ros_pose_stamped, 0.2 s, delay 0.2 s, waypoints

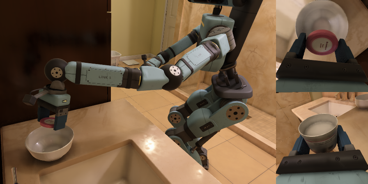R 389 424 992, -18 98 0, 98 18 0, 62. L 627 878 992, 9 26 -96, 95 -32 0, 71. Camera 244 1368 1396, 17 -88 -44, -97 -22 6
right_pose: {position: {x: 0.3892, y: 0.4237, z: 0.9919}, orientation: {x: -0.455, y: -0.543, z: -0.453, w: 0.542}}
right_gripper: {position: 0.0617}
left_pose: {position: {x: 0.6266, y: 0.8777, z: 0.9920}, orientation: {x: -0.806, y: -0.576, z: -0.112, w: 0.081}}
left_gripper: {position: 0.0707}

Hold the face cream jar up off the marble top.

right_pose: {position: {x: 0.3890, y: 0.4239, z: 0.9922}, orientation: {x: -0.456, y: -0.542, z: -0.454, w: 0.540}}
right_gripper: {position: 0.0519}
left_pose: {position: {x: 0.6305, y: 0.8867, z: 0.9433}, orientation: {x: -0.806, y: -0.576, z: -0.111, w: 0.081}}
left_gripper: {position: 0.0607}
